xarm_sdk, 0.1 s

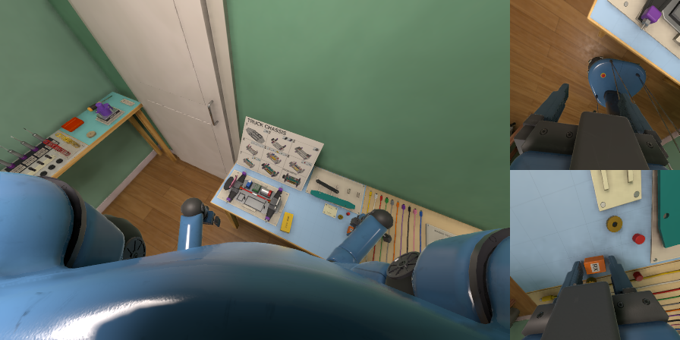R 308 -457 842, 0 0 -100, 91 -41 0, 50. L 255 250 904, 0 0 -100, 0 -100 0, 94. Base. Camera 96 7 1727, 49 5 -87, 11 -99 0
right.set_servo_cartesian([308.0, -456.9, 841.6, -180.0, 0.1, 65.6])
right.set_gripper_position(450)
left.set_servo_cartesian([255.2, 250.0, 903.7, -180.0, -0.1, 0.0])
left.set_gripper_position(850)
base.move(0.0, 0.0, 0.0)

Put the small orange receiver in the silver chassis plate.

right.set_servo_cartesian([308.1, -457.9, 841.3, -180.0, 0.1, 65.6])
right.set_gripper_position(88)
left.set_servo_cartesian([255.3, 249.8, 903.7, -180.0, -0.1, 0.0])
base.move(0.1, 0.1, 0.0)
